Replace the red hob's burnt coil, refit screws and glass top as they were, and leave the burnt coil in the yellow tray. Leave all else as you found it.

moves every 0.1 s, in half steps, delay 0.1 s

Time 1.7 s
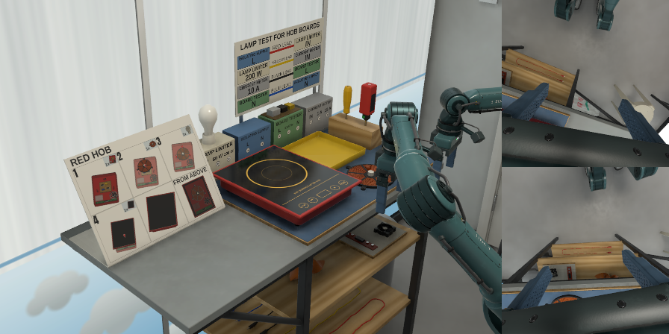C528 R632711636499600500444500417110e707654637 L580694569500600500444500417110e579651495

hold
R500496500 L500496500
R500488500e500488500 L500488500e500488500
R500478500e500476500 L500478500e500476500
R500468500e500466500 L500468500e500466500
R500460500e500462500 L500460500e500462500
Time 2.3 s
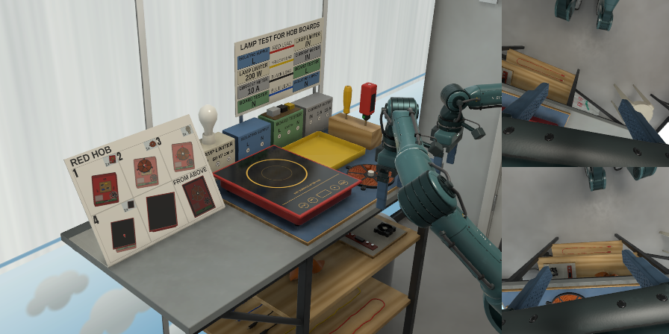C528 R632705636499600500444500417110e707650637 L580688569500600500444500417110e579646495

R500450500e500456498 L500450500e502458502
R500450500e500456498 L500450500e502458502
R500456500e500458500 L500456500e502458500
R500460500e500460500 L500460500e500458500
R500460500e500460500 L500460500e500460500
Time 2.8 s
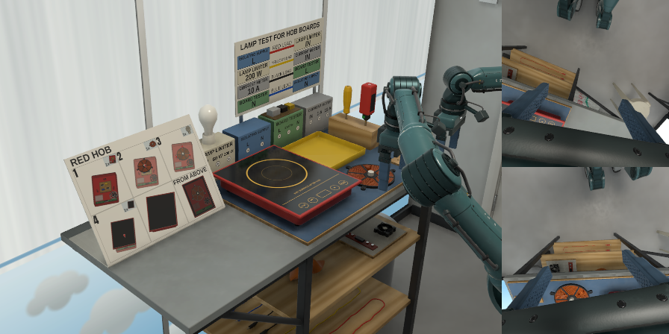C528 R632694636499600500444500417110e707638636 L580677569500600501444500417110e579635495

R500462500e500460500 L500462500e500460500
R500460500e500460500 L500460500e500460500
R500460500e500460500 L500460500e500460500
R500458500e500460500 L500460500e500460500
R500460500e500460500 L500462500e498460500
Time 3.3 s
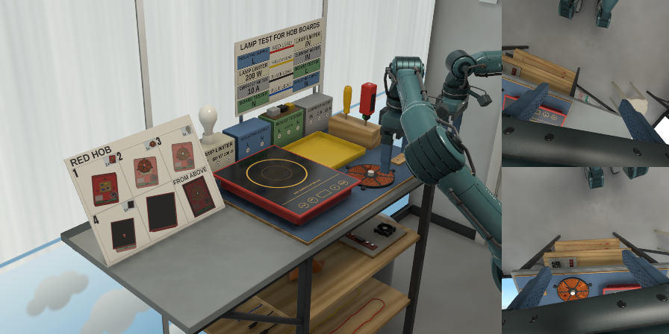C528 R632682636499600500444500417110e707628636 L580665569500600500444500417110e579624495

R500460500e500458500 L500460500e498460500
R500460500e500458500 L500460500e500458500
R500460500e500460500 L500460500e500458500
R500458500e500460500 L500458500e500458500
R500460500e500458500 L500458500e500458500
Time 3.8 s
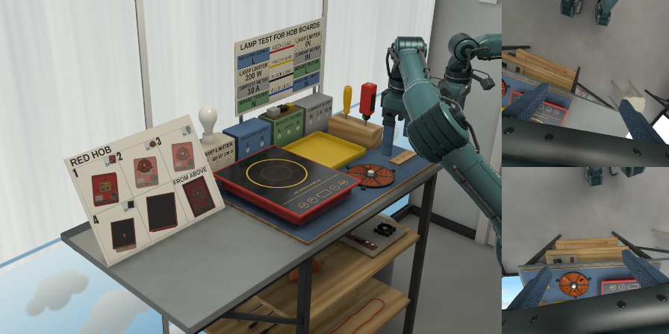C528 R632671636499600500444500417110e708616636 L580654569500600500444500417110e579613495

R500458500e500458500 L500458500e500458500
R500460500e500458500 L500460500e500458500
R500462500e500460502 L500462500e498460500
R500468500e500460502 L500468500e498460498
R500478500e500470502 L500478500e498470498
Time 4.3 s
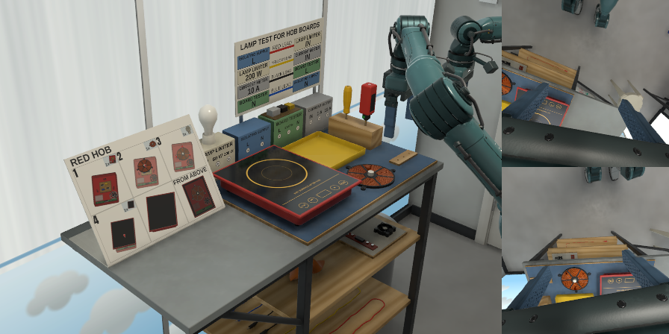C528 R632662636499600500444500417110e707605637 L580645569500600500444500417110e579602495

hold
hold
hold
hold
hold
L500498500
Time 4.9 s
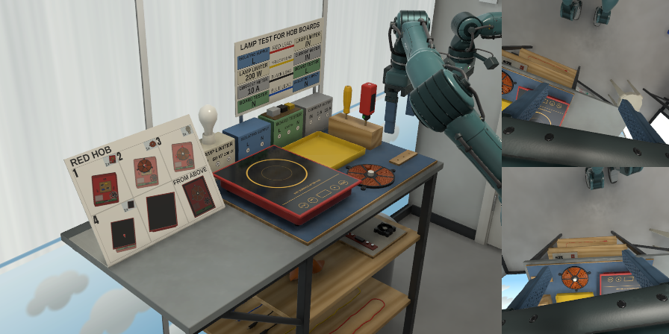C528 R632661636499600500444500417110e707604637 L580644569500600500444500417110e579600495

B504499501
B513497504
B525495508
B536493511
B546491514
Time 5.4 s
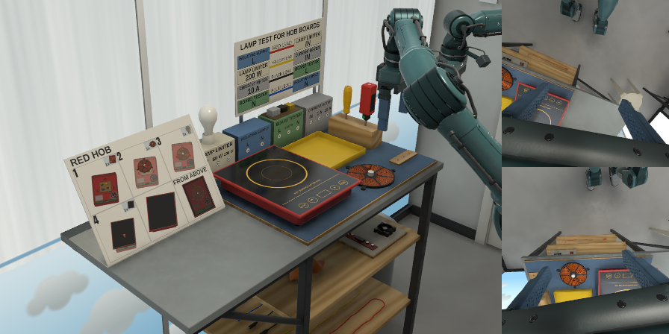C528 R621660643499600500447500415110e698604644 L571643575500600501447500415110e573600500

B554489517
B559488519
B563487519
B565487520
B566487520
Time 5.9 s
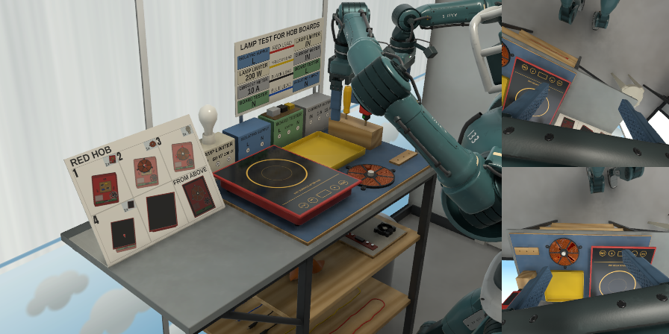C528 R588660663499600500453500412110e667604668 L543643591500600501453500412110e551600515

B563488520
B558489518
B552490517
B545491514
B536493511
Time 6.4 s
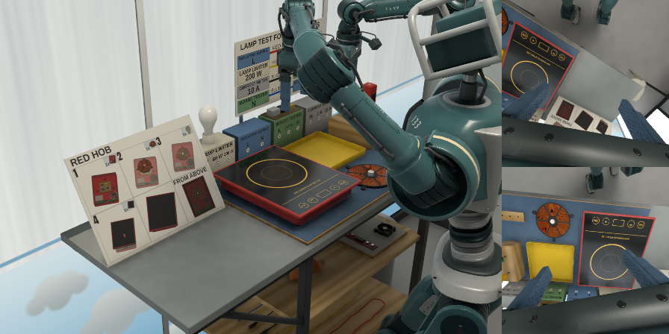C528 R560661677499600500458500409110e635604689 L520644602500600500458500409110e530600529

B525495508
B514497505
hold
hold
hold
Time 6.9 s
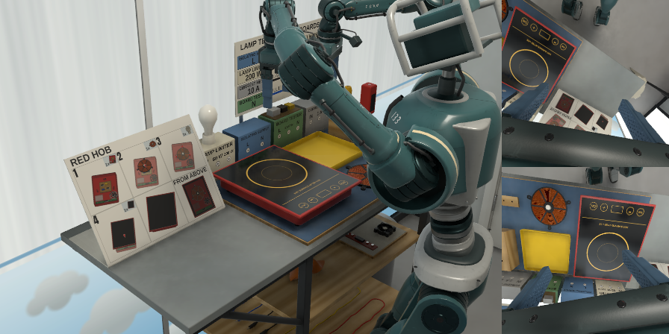C528 R553660680499600500459500409110e627604694 L514643605500600500459500409110e525600532

hold
hold
hold
hold
hold
R500500502500502500500
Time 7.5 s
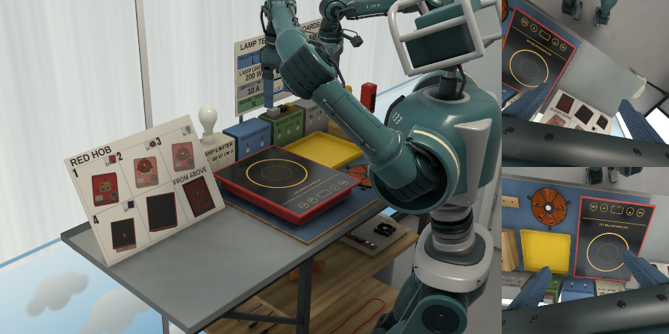C528 R553660680499600500459500409110e627604694 L514643605500600500459500409110e525600532

R504500508500506500500
R509498517502510502500
R513496527502516504500
R518496537502522504500e530504502
R522496543500530506500e536504500
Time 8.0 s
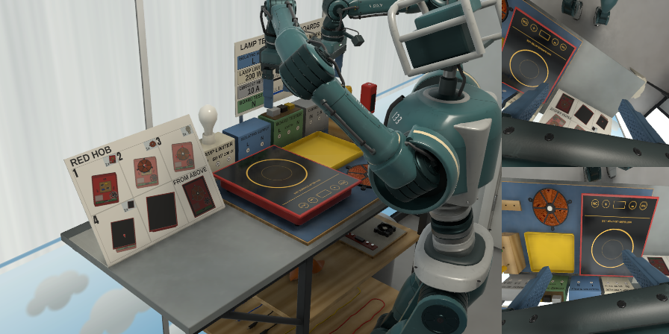C528 R556660685497600501449499414110e632605694 L514643605500600501459500409110e525600532

R527496550500534506500e542508502
R533498554500538508500e548514505
R539502558500544508500e552520505
R543508560498548508500e554526505
R545512561494550508500e554532505
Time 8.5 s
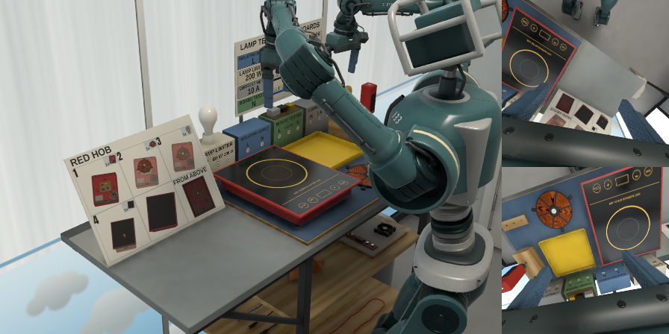C528 R565660700490599502421493440110e645609695 L514643605500600501459500409110e525600532

R545518557492550508500e554538507
R545528553490552507500e554544509
R544536546488552507500e550548509
R540544540486552507500e545556511
R532552532482550505500e537562512
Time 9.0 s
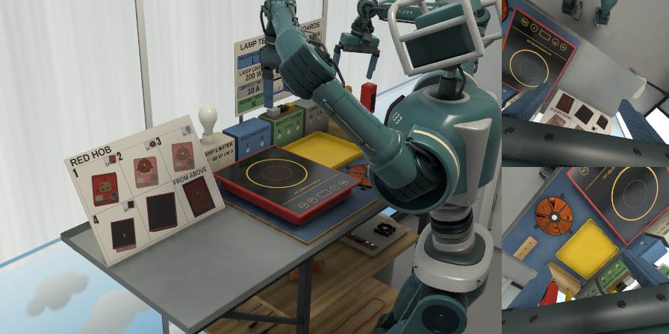C528 R577668714482598497403482485110e659622698 L514643605500600501459501409110e525600532

R523558523480548505500e527564514
R513564515480546503500e517566515
R502566504480540501500e505568518
R490566493480536499500e497570520
R481564487480534497500e489564519
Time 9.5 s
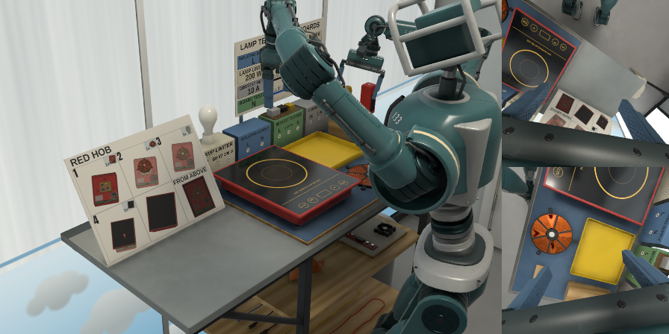C528 R578686717475596485407481532110e663641702 L514643605500600501459501409110e525600532

R471560478482530495500e477558521
R463556474484526493500e471552522
R460550470486522491500e463544520
R456542470488520491500
R456538468492518492500e457532518
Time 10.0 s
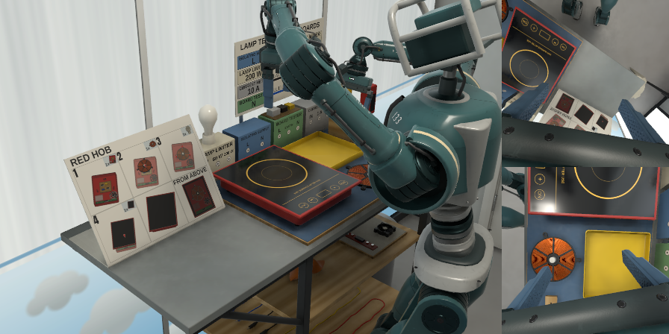C528 R568700709478595477416493554110e655654708 L514643605500600500459500409110e525600532

R456530468496516492500e455520516 Le500496500
R460524468499514490500e455510516
R457518472501512490500e451506513 Le502498500
R463516474503510490500e455502512
R469512480506510492500e463498510
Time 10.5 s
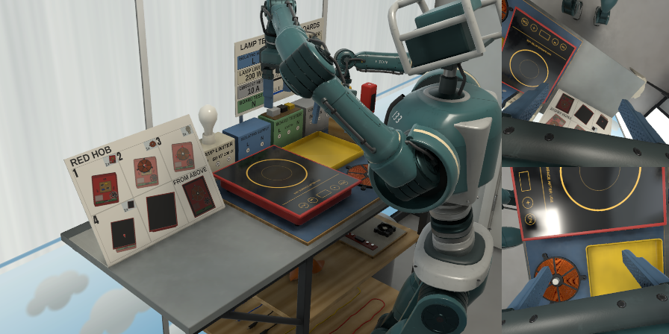C528 R558705702483596479422500563110e642657711 L514643605500600500460500409110e525599532

R473508482506510494500e466492508
R477504487506508494500e470490506
R481502489506506494500e474490507
R486502491506506496500e478492503
R488502493504504496500e484494503
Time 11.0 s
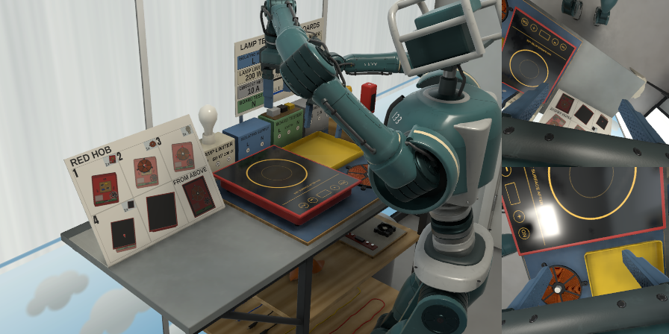C528 R552707699487598486427500568110e634655712 L514643605500600500459500409110e525600532

R492502496504504498500e488496503
R496500500e494496502
R498500500e498498500
Re498500500
hold
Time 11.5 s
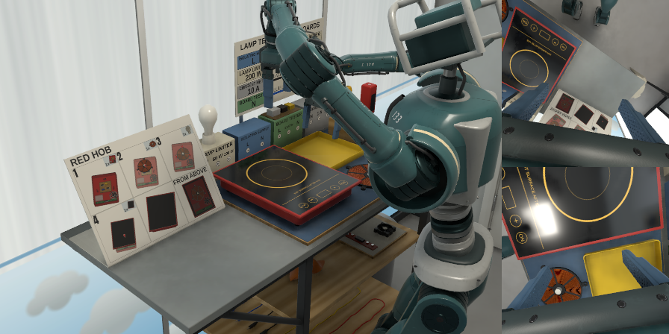C528 R551707698488598488428500570110e633654713 L514643605500600501459500409110e525599532

hold
R500498500 L495516510502514500500
L489532517502528500500
R500498500500500498500 L485542523504536500500
R500500500 L485542523504536500500
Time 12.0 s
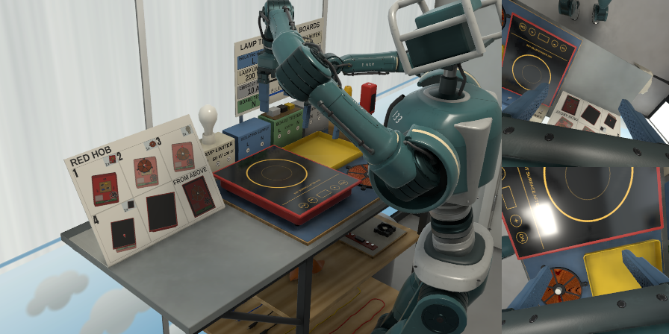C528 R551707698488599488428500570110e632654713 L512649608500600502445502417110e522603533

L487542521504536500500
L487542523504538502500
L487544523504538502500
L487544523504536500500
L487542523504536500500
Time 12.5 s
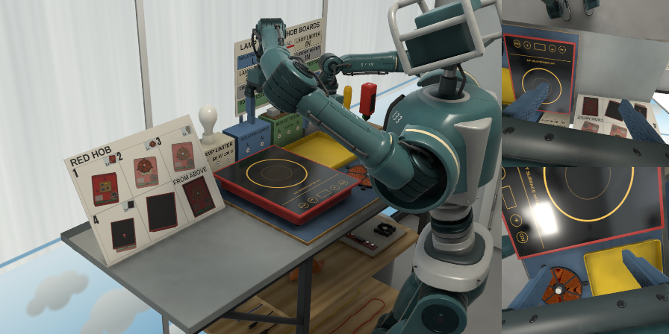C528 R551707698488599488428500570110e632654713 L508661614501600505419504441110e516611537

L485540523506536500500e487526513
L487542523504536500500e489524513
L487542523504536502500
L487542523504536502500
L487542521504536500500
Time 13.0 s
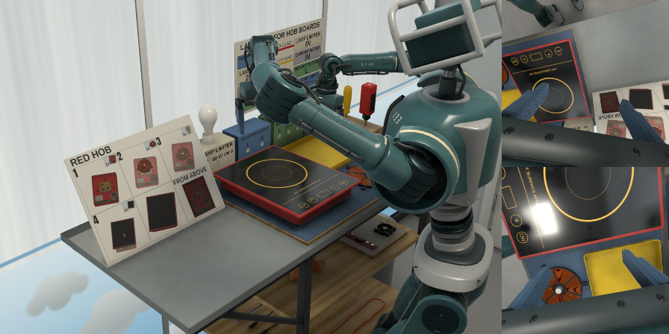C528 R551707698488599488428500570110e632654713 L505672621502600509404504472110e512619541

L487542521504536500500
L487542523506536500500
L487542523506538500500
L487542523504538502500e495524520
L487542523504536502500
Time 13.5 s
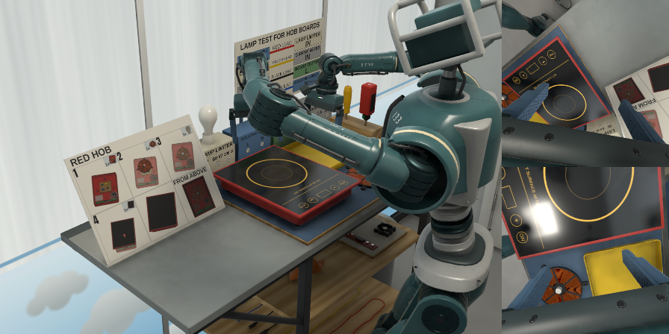C528 R551707698488599488428500570110e632655713 L501684627505599511400504506110e509627546

L487542523504536500500
L487542521504536500500
L487542521504536502500
L489540523504536502500
L487540523504536500500
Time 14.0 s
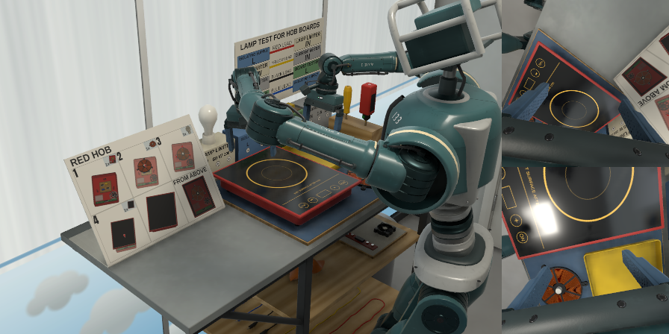C528 R551707698488599488428500570110e632655713 L498695633508599512408503540110e508637553

L487542521504536500500
L487544521506536502500
L487540521506536502500
L489536519504532500500e506524528
L493522512502520500500
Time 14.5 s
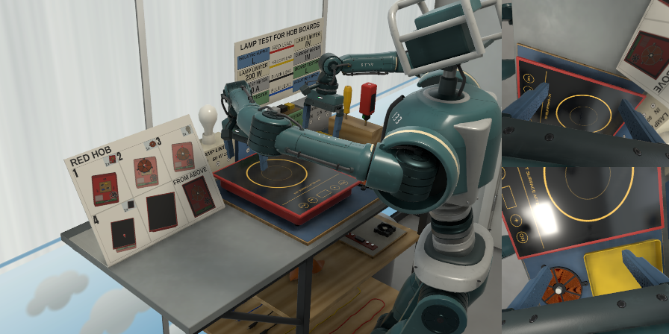C528 R551707698488599488428500570110e632655713 L494707639512598512427500569110e509645560

L498508504
hold
hold
R500524502 L500526502
R502552502 L502554504
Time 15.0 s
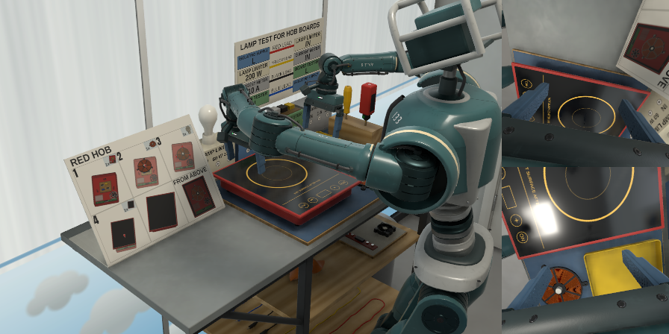C528 R551709698488599488428500570110e632655713 L494709639512598513428500570110e509647561

R502576502 L504580506
R502586504 L502592506e503544512
R502582502e494514500 L502588502
R500566502500500502500e494510500 L502572502
R500550500e494510500 L500556500
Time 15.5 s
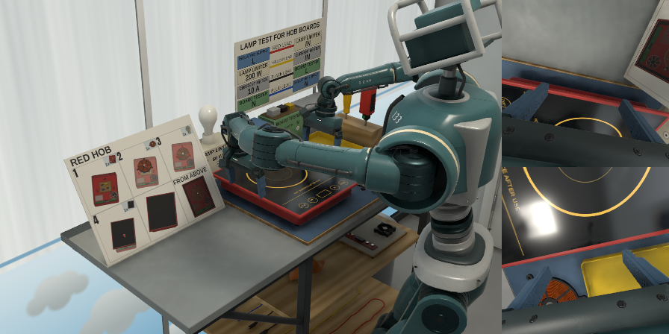C528 R551729699488599487428500570110e631659713 L495730640512598512428500570110e510658564

R500538498e494510500 L502542502
R494520494e490506499 L506522506
R489506489e486498501 L511510511
R487500487e486498501 L511502513
R487498485 L511500513
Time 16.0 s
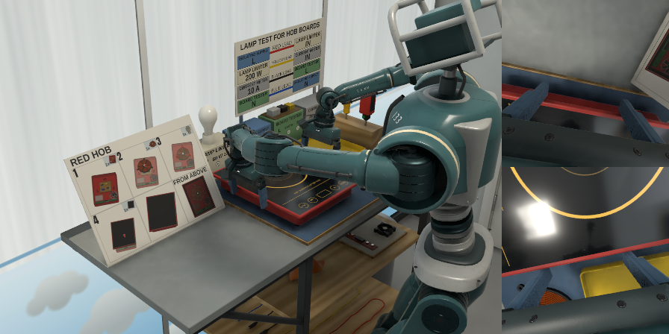C528 R550734697489599488428500570110e628660713 L496737641512599512428500569110e511662566

R483498481 L515496517
R477498477 L521498521
L521498523
R477498475
hold
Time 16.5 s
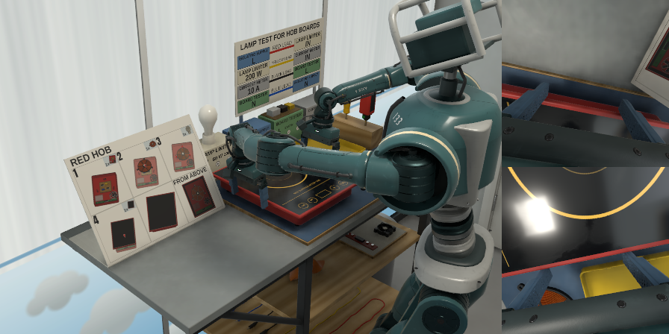C528 R550734697491599490428500570110e627660713 L496737642510599510428500569110e512662567

hold
hold
R477484475 L523484521
R477470475 L523468521
R480450469 L525452517
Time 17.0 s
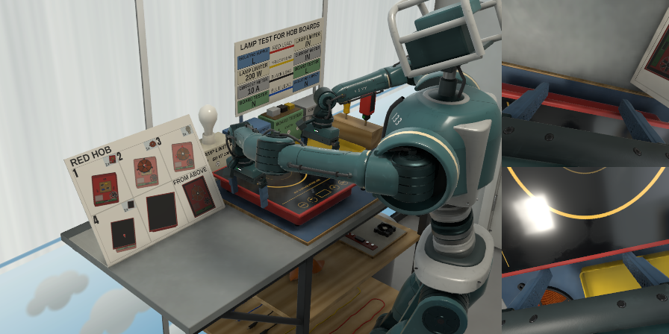C528 R550733697491599490428500570110e627660713 L496734642510599509428500569110e511660567

R486444461 L532448508
R501458442 L547460489e480466463
R512474423 L560476467
R517484407 L563488449
R514488397 L559494441
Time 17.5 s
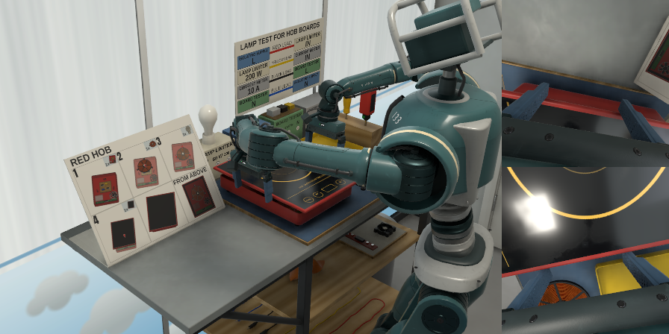C528 R555725686491599491428500570110e631658713 L501727630509599509428500569110e506653553

R496492394 L541496438
R476494395 L521496439e488488429
R454494397 L499496442e492492429
R439494403 L485496447
R429496408 L475498453
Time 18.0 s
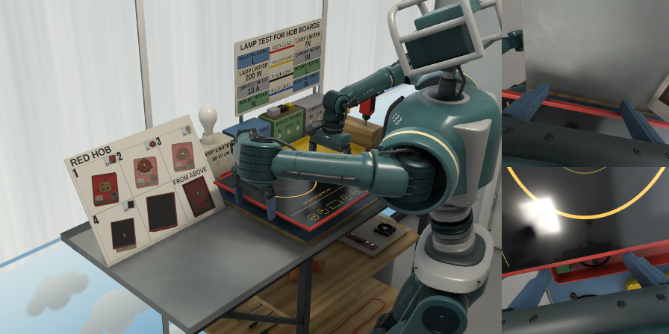C528 R552726664492599491428500570110e617659712 L498728609509599510428500569110e503650533

R423498410 L468500456
R421494412 L466498458
R421492412 L466498458e505502454
R421494412493500510500 L466498458
R421494412 L466498458
